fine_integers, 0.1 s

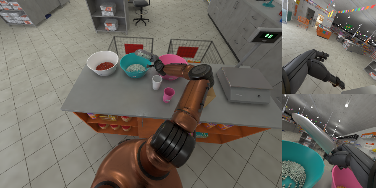R 570 -596 173, 69 -5 -73, 52 -66 54, 0, tips 28 53 93, 18 35 53, 6 33 53, -8 31 48. L 499 396 347, 73 -63 -28, -64 -77 8, 81, tips 13 10 103, 18 -89 104, 3 -89 105, -11 -90 102. Camera 36 -47 769, 44 -37 -82, -64 -77 0
56958,-59625,17277,24145,10515,9256,0,2770,5335,9271,1797,3519,5335,561,3307,5256,-829,3095,4828,49880,39599,34669,20851,-6878,15236,8060,1259,1026,10333,1775,-8897,10428,333,-8946,10526,-1058,-9014,10208

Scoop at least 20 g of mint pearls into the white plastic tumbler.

52158,-61515,18453,23758,12589,7955,0,2603,5857,8964,1819,3511,4990,543,3410,5141,-846,3325,4672,49873,39625,34665,20850,-6875,15240,8060,1259,1026,10333,1775,-8897,10428,334,-8946,10526,-1057,-9014,10208
